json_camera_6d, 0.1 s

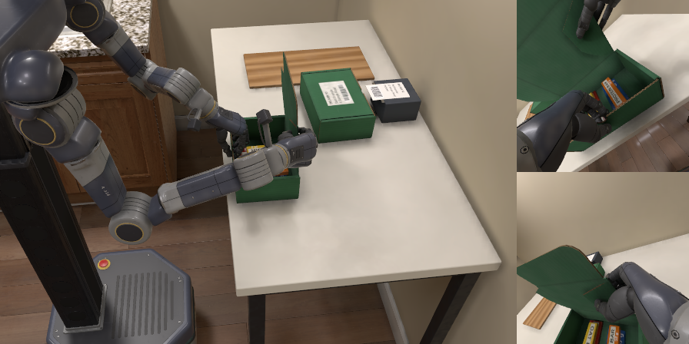R 89 -94 1215, -6 -34 94, 100 -5 5, 7, tips 15 33 123, 21 54 125, 4 55 125, -12 57 121, -27 60 108. L -68 -53 1345, 0 71 70, -100 5 -5, 0, tips 17 -39 125, 27 -54 125, 4 -54 124, -13 -53 122, -27 -52 109. Base. Camera 973, 0 -71 -71
{"right": {"position": [0.089, -0.094, 1.215], "rotation": [-0.032, -0.938, -0.344, 0.997, -0.052, 0.048], "gripper": 0.007, "thumb": [0.015, 0.033, 0.123], "index": [0.021, 0.054, 0.125], "middle": [0.004, 0.055, 0.125], "ring": [-0.012, 0.057, 0.121], "little": [-0.027, 0.060, 0.108]}, "left": {"position": [-0.068, -0.053, 1.345], "rotation": [0.070, 0.703, -0.708, -0.998, 0.050, -0.049], "gripper": 0.000, "thumb": [0.017, -0.039, 0.125], "index": [0.027, -0.054, 0.125], "middle": [0.004, -0.054, 0.124], "ring": [-0.013, -0.053, 0.122], "little": [-0.027, -0.052, 0.109]}, "base": [0.000, 0.000, 0.000]}

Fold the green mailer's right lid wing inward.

{"right": {"position": [0.087, -0.093, 1.217], "rotation": [-0.029, -0.939, -0.342, 0.997, -0.050, 0.051], "gripper": 0.013, "thumb": [0.014, 0.029, 0.123], "index": [0.021, 0.057, 0.125], "middle": [0.003, 0.059, 0.125], "ring": [-0.012, 0.061, 0.121], "little": [-0.027, 0.064, 0.108]}, "left": {"position": [-0.068, -0.050, 1.349], "rotation": [0.072, 0.704, -0.707, -0.997, 0.050, -0.052], "gripper": 0.005, "thumb": [0.017, -0.036, 0.124], "index": [0.029, -0.057, 0.125], "middle": [0.004, -0.057, 0.124], "ring": [-0.013, -0.056, 0.122], "little": [-0.027, -0.056, 0.109]}, "base": [0.000, 0.000, 0.000]}
